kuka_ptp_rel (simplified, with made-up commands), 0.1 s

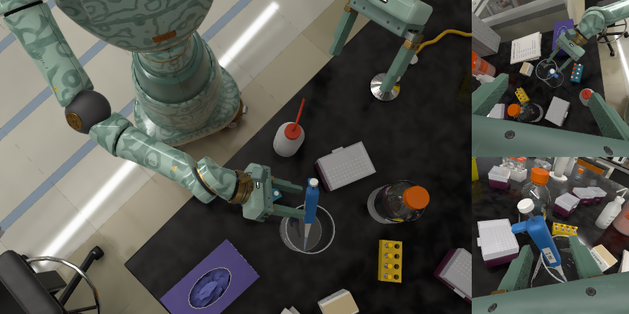R joints 61 -2 -52 55 -121 38 -68, 640 136 206, 49 79 -37, 84 -32 45, 50. L joints 87 60 -40 103 -115 106 -74, 483 273 486, 52 -52 -68, -85 -23 -48, 110. Torso joints 455. Camera 671 -20 1174, -17 7 -98, 36 93 0

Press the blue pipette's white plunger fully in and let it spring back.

R: PTP_REL {A1 -0.65, A2 2.73, A3 -0.02, A4 5.14, A5 -2.32, A6 1.14, A7 3.54}
R: GRIP(90.3)
L: PTP_REL {A1 -0.01, A2 0.01, A3 0.00, A4 -0.05, A5 0.01, A6 -0.01, A7 -0.05}
